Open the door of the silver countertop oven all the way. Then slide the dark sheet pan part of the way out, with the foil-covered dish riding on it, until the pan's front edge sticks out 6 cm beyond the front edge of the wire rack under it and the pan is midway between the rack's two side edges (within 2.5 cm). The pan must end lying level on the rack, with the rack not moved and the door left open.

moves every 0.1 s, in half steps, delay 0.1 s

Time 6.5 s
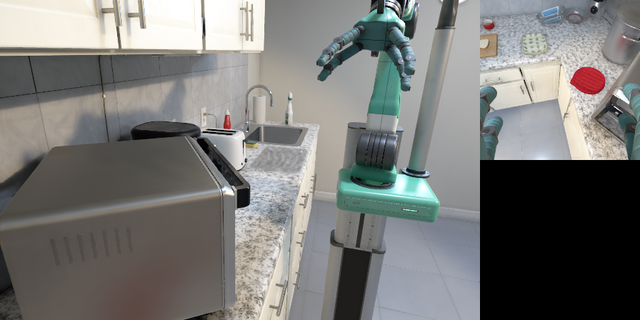C519 R555508393458563435413493549126t518426647i518574647m482574647r482426647e618478499

hold
R495504504504500503500
R486508511507498505500
R467520525517494512500
R449532541525492519500
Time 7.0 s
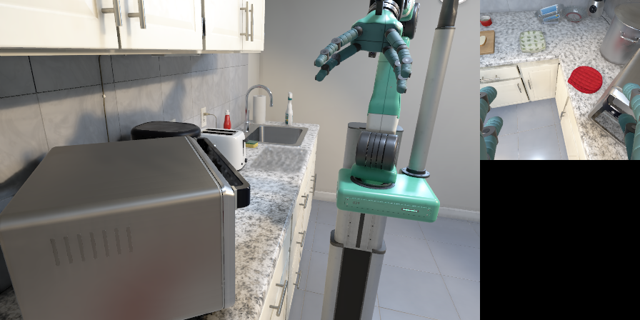C519 R554509394457564436413490548126t518426647i518574647m482574647r482426647e618478499

R430546556535488523500
R415552568544484526500
R407556574548480526500
R403560576551478522500
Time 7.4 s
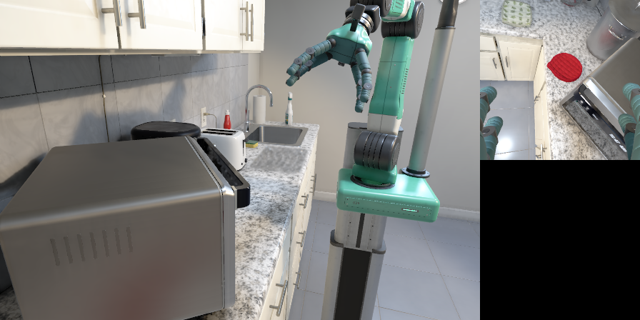C519 R540517405452571448412466534126t518426647i518574647m482574647r482426647e619478496

R405560575549478518500
R405560575550478516500
R405560575549476514500
R403560576549474510500
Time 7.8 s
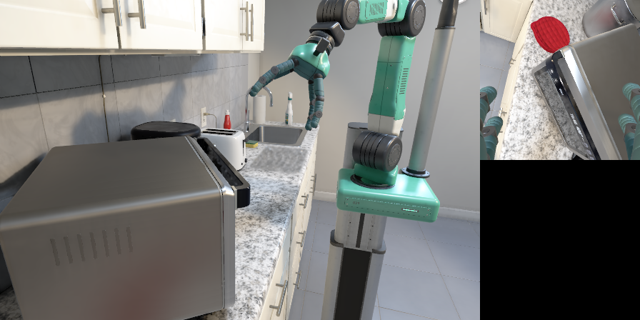C519 R524528418450578462414450511126t518426647i518574647m482574647r482426647e614477489

R408556571545474505500
R418550564539476503500
R436538551531480500500
R457526534522486500500
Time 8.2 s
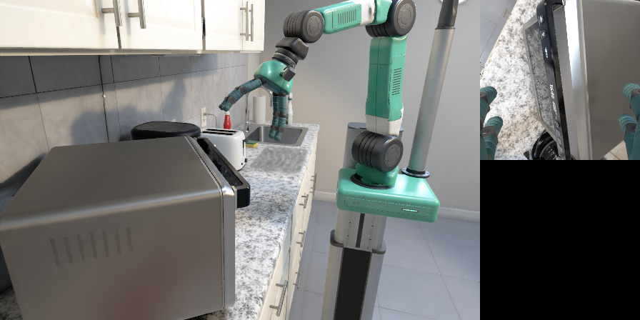C519 R505540433452585479417448478126t518426647i518574647m482574647r482426647e603477482

R477514518
R490506507
hold
R500500500500500500500
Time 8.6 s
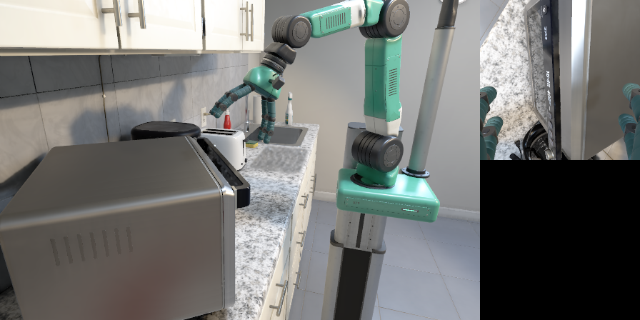C519 R501542437453587483418450471126t518426647i518574647m482574647r482426647e598478480

hold
hold
R480498490502500499500
R456498479501502497500
R428500470503502496500
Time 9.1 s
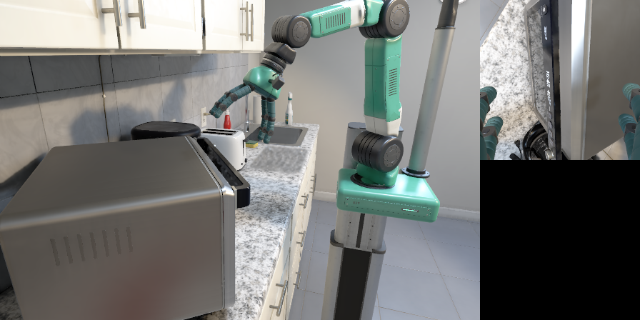C519 R500542436453587483418450471126t518426647i518574647m482574647r482426647e597478479

R414504469502502495500
R405508468502500495500
R405518468500500496500
R412532469500500496500
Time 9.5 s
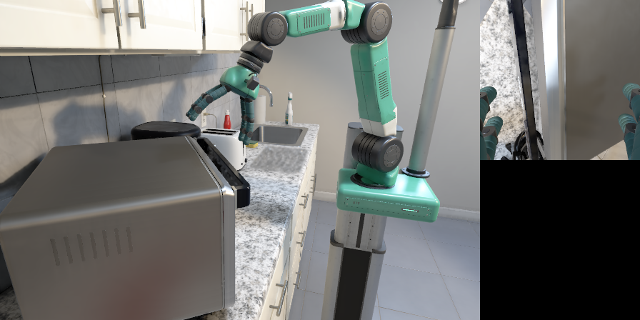C519 R485542431456589485416453471126t518426647i518574647m482574647r482426647e581482472

R426544476501500497500
R453554485
R476558492500500500500
R492552497
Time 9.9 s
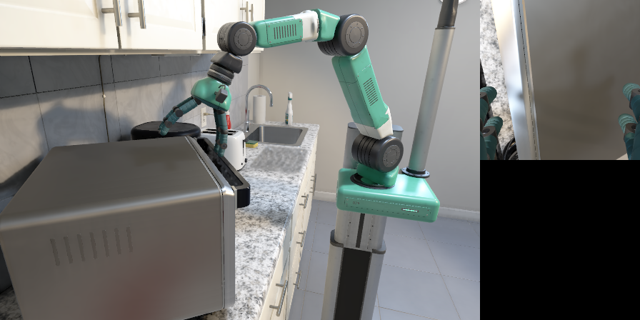C519 R470550426458590485415456471126t518426647i518574647m482574647r482426647e566490466

R499540498500500500500
R506526504
R516516506
R529508510499500503500
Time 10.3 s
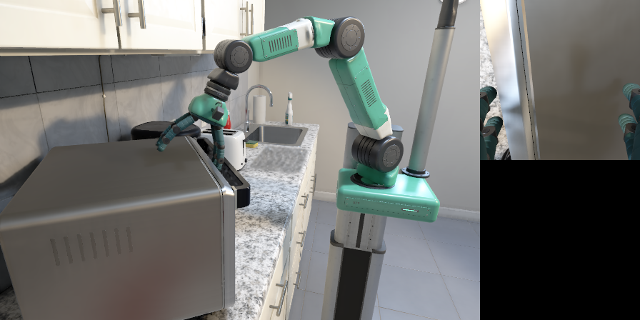C519 R470559425459590486415456471126t518426647i518574647m482574647r482426647e564491465

R543510515
R561518521499500503500t500495498r500496498
R577524525500500504500t500492497r500493497
R584524526499500507500t500495498
